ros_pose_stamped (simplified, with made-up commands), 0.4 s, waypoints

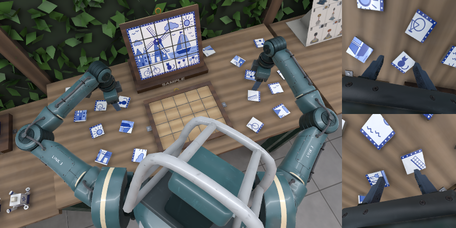R 569 -298 55, -3 1 -100, -97 25 3, 69. L 451 318 60, 0 -1 -100, 94 34 0, 69. Base. Camera 4 25 864, 43 6 -90, 5 -100 -4
right_pose: {position: {x: 0.5694, y: -0.2976, z: 0.0555}, orientation: {x: 0.613, y: -0.790, z: -0.012, w: 0.009}}
right_gripper: {position: 0.0690}
left_pose: {position: {x: 0.4507, y: 0.3182, z: 0.0597}, orientation: {x: 0.576, y: 0.818, z: -0.002, w: 0.002}}
left_gripper: {position: 0.0689}
base: {forward: 0.0000, left: 0.0000, turn_left: 0.000}

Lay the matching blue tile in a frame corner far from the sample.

right_pose: {position: {x: 0.6335, y: -0.2993, z: 0.0345}, orientation: {x: 0.615, y: -0.789, z: -0.012, w: 0.004}}
left_pose: {position: {x: 0.4595, y: 0.4053, z: 0.0394}, orientation: {x: 0.688, y: 0.726, z: -0.002, w: 0.003}}
